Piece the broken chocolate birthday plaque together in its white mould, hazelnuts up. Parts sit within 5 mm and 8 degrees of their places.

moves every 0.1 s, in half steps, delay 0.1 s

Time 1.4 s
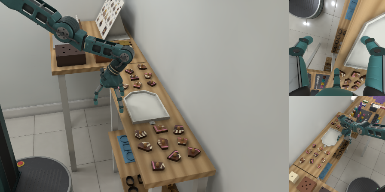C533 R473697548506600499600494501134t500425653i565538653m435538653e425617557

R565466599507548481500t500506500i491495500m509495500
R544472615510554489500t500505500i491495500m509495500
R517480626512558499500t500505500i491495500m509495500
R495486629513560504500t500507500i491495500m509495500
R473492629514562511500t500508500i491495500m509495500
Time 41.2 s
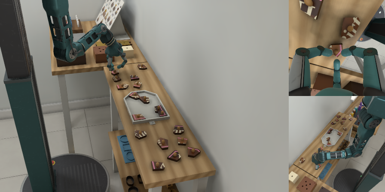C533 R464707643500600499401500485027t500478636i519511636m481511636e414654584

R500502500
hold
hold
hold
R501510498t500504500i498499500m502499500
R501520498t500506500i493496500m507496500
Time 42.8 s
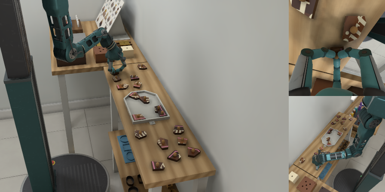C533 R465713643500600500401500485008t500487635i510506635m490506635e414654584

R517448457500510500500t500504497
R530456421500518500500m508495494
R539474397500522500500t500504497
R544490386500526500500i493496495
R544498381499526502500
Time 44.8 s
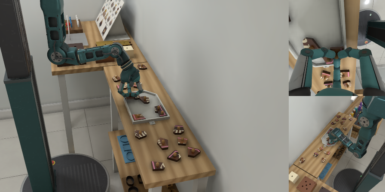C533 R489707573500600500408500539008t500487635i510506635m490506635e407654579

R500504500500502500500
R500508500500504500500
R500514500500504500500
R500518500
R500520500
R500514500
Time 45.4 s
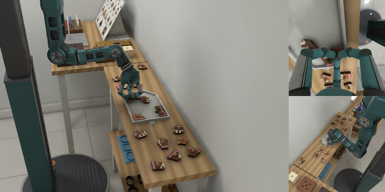C533 R489710573500600500409500541008t500487635i510506635m490506635e407654579

R500508500
hold
hold
hold
Rt500502499i496498497m504497497
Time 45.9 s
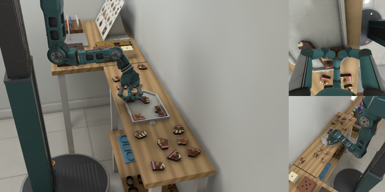C533 R489712573500600500409500541008t500487635i510506635m490506635e407654579

R500502500t500499500i499500500m501500500
R500500500i501500500m499500500
R500496500t500498500i501501500m498501500
R500492500t500498500i502501500m498501500
R499486502t500497500i502501500m498501500
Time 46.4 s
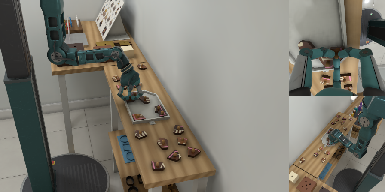C533 R489711573500600500409500541012t500484635i512507636m488507636e407654579

R500470509t500494500i507504500m493504500
R503458521t500495501
R510468558500498500500i505503501m495503501
R516486595500494500500
R520498619500494500500
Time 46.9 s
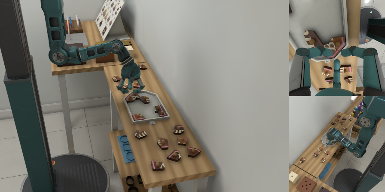C533 R490704581500600500408500540026t500478636i518511636m481511636e409654579

R519500625500494500500
R520500628502494501500
R519500625502494501500
R519500625502494501500
R517500624502494501500
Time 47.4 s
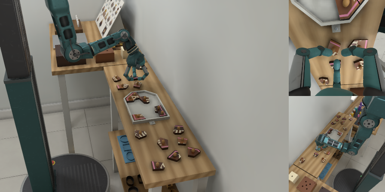C533 R495704613500600499406500535027t500478636i519511636m481511637e421654584

R519498625502494501500
R519500625500494500500
R520500623500492500500
R518500622503492499500
R516498613503494499500
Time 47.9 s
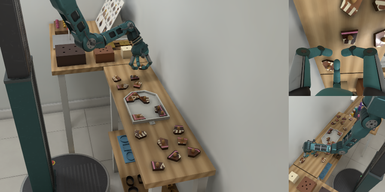C533 R500705644500600499404500529027t500478636i519511636m481511637e435648602

R513502597502496501500
R509510569
R508518539500498500500
R504518515
R502510505
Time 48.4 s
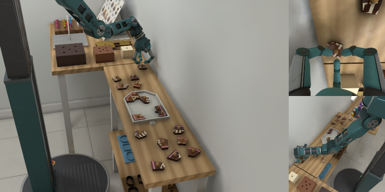C533 R503707663500600499403500526027t500478636i519511636m481511637e444638618

hold
hold
hold
R499510497t500506500i496497500m505497500
R499520497m509495500
R499526497i496497500m505497500
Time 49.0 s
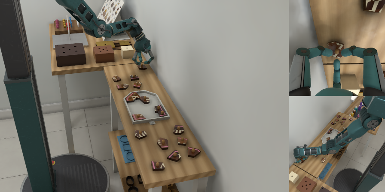C533 R503708664500600500403500526025t500479636i518510637m482511637e445637619

R500522500t500504500i495497500m505497500
R500514500t500504500
R502508501i496498500
Rt500500499i498499498m503498498
Rt500503496i493496494m507496494
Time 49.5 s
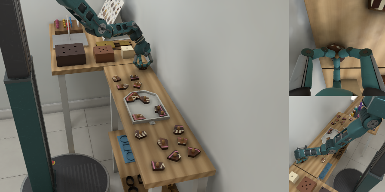C533 R503713663500600500403500526010t500486637i512507637m489506637e446636620

Rt500507494i489494491m511493491
R501498498i491495493m509495493
R498476495t500506497
R498454486500504500500t500505497
R502446450501516498500
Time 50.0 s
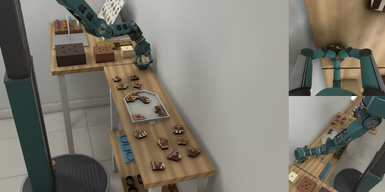C533 R503712663500600500403500526008t500487635i511506635m490506635e445637619

R508454410500528500500
R511474381500536500500
R516490372500538500500i492495495m508495495
R513500368499540502500
R512500370499540502500
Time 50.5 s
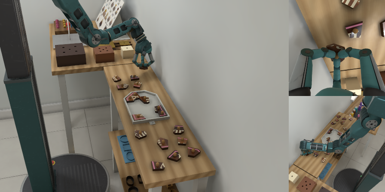C533 R505702641501600500412500548008t500487635i511506635m490506635e440645605

R509502371500540500500
R507502372498540499500
R503500370497542501500t500504498i493496495m507496495
R505500371497542501500
R505500371500542500500i494496495
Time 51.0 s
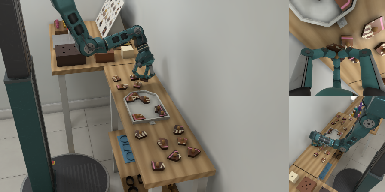C533 R507703608500600501435500576008t500487635i511506635m490506636e437649592

R503500370498544499500
R500500371498544499500
R500500373497544501500
R500502382497540501500
R500506400498534499500m506496495
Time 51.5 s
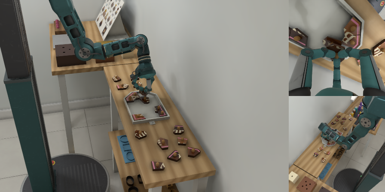C533 R508703575500600501468499595008t500487635i511506635m490506636e437650582

R500516431498524499500m506496495
R499524462500514500500m506496495
R499520484m506496495
R500510496498502499500
hold
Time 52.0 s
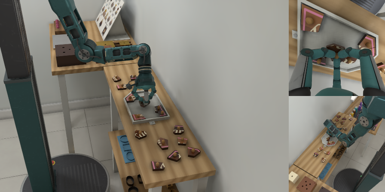C533 R507707559500600501486499599008t500487635i511506635m490506635e439650578

R499502502
hold
R500500500
hold
hold
R500504500
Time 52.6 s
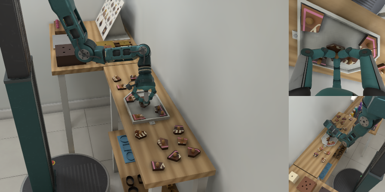C533 R508707559500600500487500599008t500487635i511506635m490506635e439650578

R501510503500502500500
R501516503
R502518501
R500518500
R500514500t500504497i494495495m506495495
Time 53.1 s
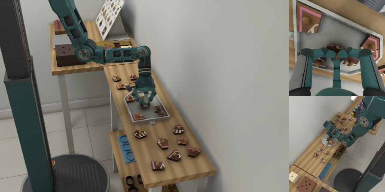C533 R508710559500600500488500599008t500487635i511506635m490506635e439650578

Ri494495495m506495495
Ri494495495m506495495
Ri494495495m506495495
Ri494495495m506495495
Rt500503498i495496497m505496497
R500502500t500501499i498499499m502499499
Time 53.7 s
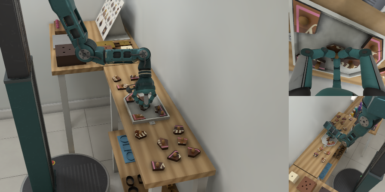C533 R508712559500600500488500599008t500487635i511506635m490506635e439650578

Rt500499500i501500500m499500500
R500500500t500499500i501501500m499501500
R500498500t500498500i502501500m498501500
R500492500t500498500i502501500m498501500
R499486502t500494500i505503500m494504500
R497470510500498500500t500494500i506504500m493504500
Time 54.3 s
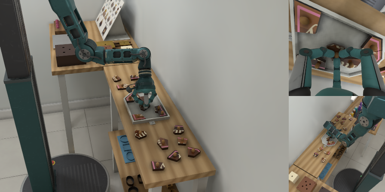C533 R508711559500600500488500599014t500484635i513508636m488507636e439650578

R494458526500496500500t500495501i505503501
R485466566500490500500i503502501m497502501
R477486607499484502500
R473498629501480503500
R472500635502478501500
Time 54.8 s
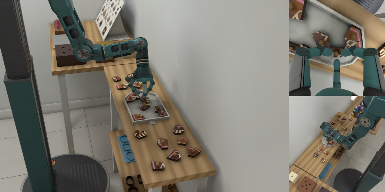C533 R504704575500600499479501598027t500478636i519511636m481511636e436651582

R473502634502480501500
R473500634500480500500
R474500632502480501500
R473500634502480501500
R474500625502482501500
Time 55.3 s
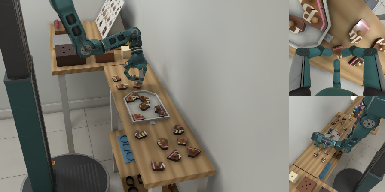C533 R497704609500600499462501592027t500478636i519511636m481511637e433651591

R478502609502484501500
R484512579502488501500
R490520548502492501500
R497518521
hold
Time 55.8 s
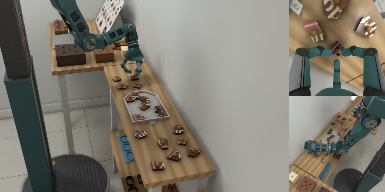C533 R493707630500600499452500588027t500478636i519511636m481511637e436648601

R500502500
hold
R500502500
hold
hold
hold
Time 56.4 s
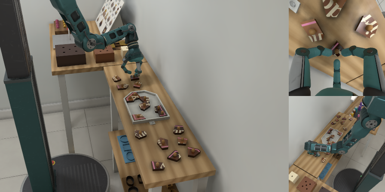C533 R493708630500600500452500588027t500478636i519511636m481511637e436648601

R498510499t500506500i495497500m505497500
R498518499i491495500m509495500
R498524499t500506500i496497500m505497500
R500520500t500504500i495497500m505497500
R500516500t500504500
Rt500504500
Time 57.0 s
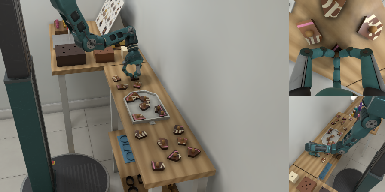C533 R493712630500600500452500588013t500484637i513507637m488507637e436648601

R500504500t500501499i497498498m503498498
Rt500504496i493496494m508496494
Rt500506494i489494491m511494491
R500498500t500505496i491495493m509495493
R502474501502504496500i492496495m508496495
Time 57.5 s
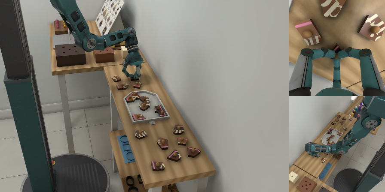C533 R493713630500600500452500588008t500487635i510506635m490506635e436648601

R508448502508512493500
R530438512523530480500
R550446520537550469500
R555464516543566467500
R547480505546574474500
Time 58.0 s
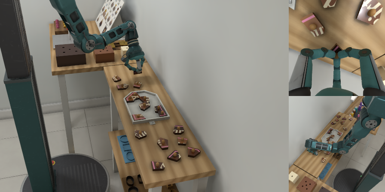C533 R498702633514598513470492595008t500487635i510506636m490506636e435649599

R532490493546578483500
R521492488545580491500
R514494485543580499500
R511496481545580504500
R508498479545580508500
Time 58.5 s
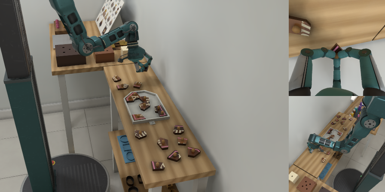C533 R507698632543585529531456584008t500487635i510506636m490506636e434650594

R503498479542580514500
R500498478542582518500t500504498i493496495m507496495
R501498476541582520500
R501500476539580521500
R499502475537580525500
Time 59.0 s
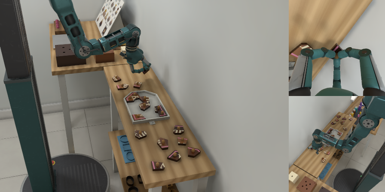C533 R508698627553581525578442522008t500487635i510506636m490506636e432651589

R496502471535580528500
R495504469532580531500
R496504467529582532500
R495506464526582533500
R500506460524582534500
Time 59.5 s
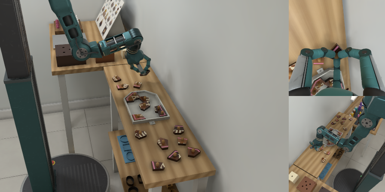C533 R507699619546588513579466448008t500486635i510506636m490506636e432652585

R503506457522584533500
R505506453518586531500
R504506451516584532500
R508506446512586530500
R515506443511588528500
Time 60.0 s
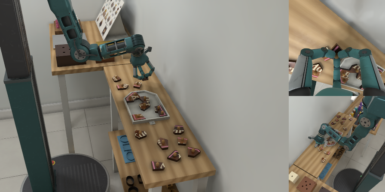C533 R507701608525597503526496403008t500486635i510506636m490506636e432652581

R517506437509588522500
R523506431508588520500
R526506424505590518500
R533504418505590513500
R535504419503586508500
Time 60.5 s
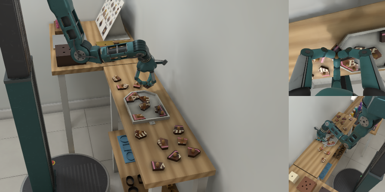C533 R512702591505600500450502413008t500486635i510506636m490506636e435651578

R534508425500574504500
R525518443499554502500
R515524465499534502500
R506520483498516499500
R503510495498506499500
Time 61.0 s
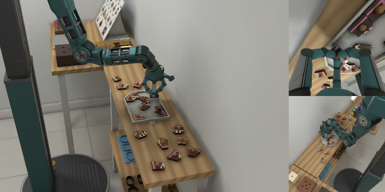C533 R519706574500600501411500454008t500486635i510506636m490506636e438650575

hold
hold
hold
R499504502
R497510501
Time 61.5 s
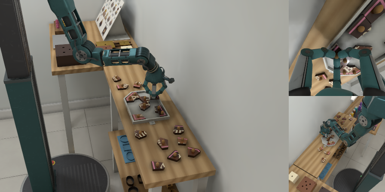C533 R519707574500600500410500457008t500486635i510506636m490506636e438650575

R497516501
R498520499
R500518500
R500514500
hold
